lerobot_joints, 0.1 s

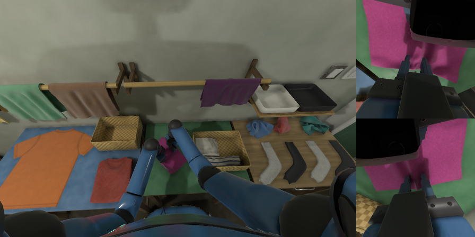R joints -24 24 65 8 -93 -108, 513 13 796, -10 11 -99, 74 68 0, 30. L joints -17 1 97 5 -90 -30, 449 82 796, 11 -12 -99, -74 -68 0, 31. Torso joints 707. Base. Head -3 52. Camera 104 -4 1626, 62 -3 -78, -5 -100 0
{"right_j1.pos": -24.0, "right_j2.pos": 24.4, "right_j3.pos": 65.2, "right_j4.pos": 8.3, "right_j5.pos": -92.5, "right_j6.pos": -108.5, "right_grip.pos": 32, "left_j1.pos": -17.2, "left_j2.pos": 0.8, "left_j3.pos": 97.1, "left_j4.pos": 4.7, "left_j5.pos": -89.9, "left_j6.pos": -29.9, "left_grip.pos": 33, "t1.pos": 706.8, "forward.pos": 0.0, "left.pos": 0.0, "turn_left.pos": 0.0, "pan.pos": -3.0, "tilt.pos": 51.6}

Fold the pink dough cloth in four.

{"right_j1.pos": -24.0, "right_j2.pos": 24.5, "right_j3.pos": 64.4, "right_j4.pos": 8.4, "right_j5.pos": -92.1, "right_j6.pos": -108.6, "right_grip.pos": 32, "left_j1.pos": -17.1, "left_j2.pos": 0.9, "left_j3.pos": 96.6, "left_j4.pos": 4.7, "left_j5.pos": -89.5, "left_j6.pos": -30.0, "left_grip.pos": 32, "t1.pos": 706.3, "forward.pos": 0.1, "left.pos": 0.0, "turn_left.pos": 0.0, "pan.pos": -3.0, "tilt.pos": 51.6}
